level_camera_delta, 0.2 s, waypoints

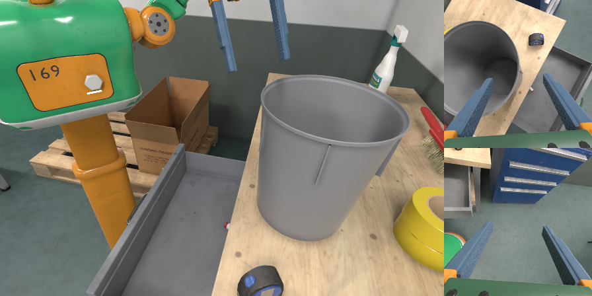R -423 171 170, 46 75 -48, -42 -29 -86, 80. L 59 132 399, 25 88 -41, -93 11 -34, 80. Camera 1372, 1 61 79, 100 -2 0

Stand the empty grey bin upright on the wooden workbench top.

done
